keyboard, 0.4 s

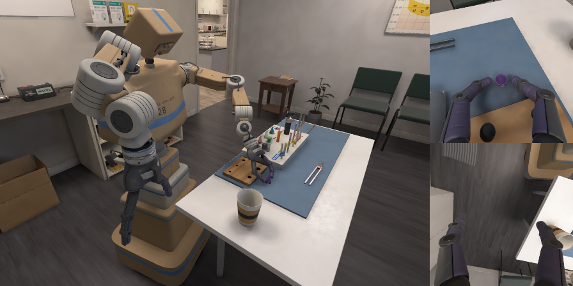R -138 383 362, 0 100 0, 41 0 91, 126, tips 0 -74 146, 0 74 147. L 238 601 777, 43 71 -56, -79 0 -61, 33, tips 0 25 146, 0 -24 146. Base. Camera 634, 1 49 87, 100 -2 0

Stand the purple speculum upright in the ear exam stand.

L> d2 f6 s3
